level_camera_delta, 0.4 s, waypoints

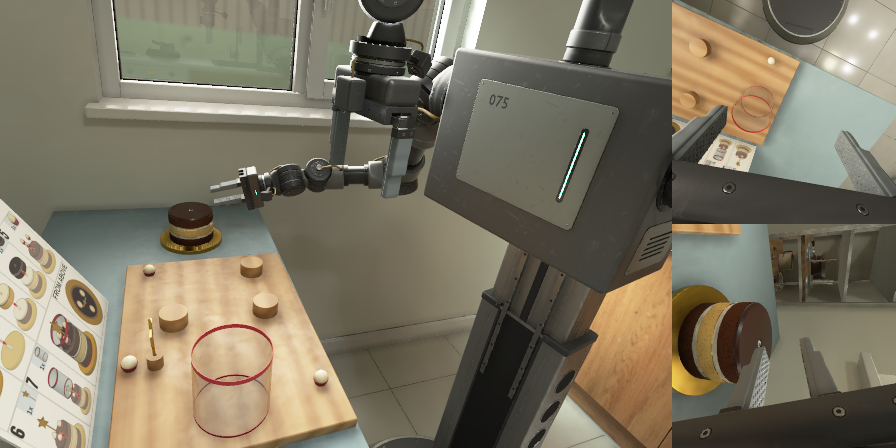R -274 463 1053, -94 25 -22, -20 -95 -23, 33. L 54 166 509, 0 100 0, 53 0 -85, 110. Base. Camera 615, 5 43 90, 99 -12 0

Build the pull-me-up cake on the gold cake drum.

R477496428555486487500 L499500500500500500500 B500500500
